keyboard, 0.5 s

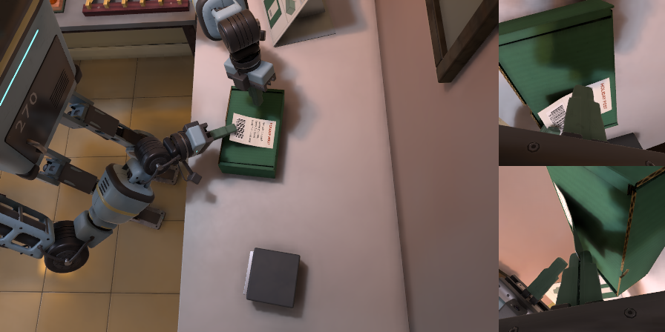R -126 898 386, 82 36 44, -42 91 5, 0. L -56 873 454, 12 95 -27, 82 -25 -51, 0. Base. Camera 1005, -8 95 30, 100 9 0

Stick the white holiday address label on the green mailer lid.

R> a3 f14 x1 L> d5 f10 s55
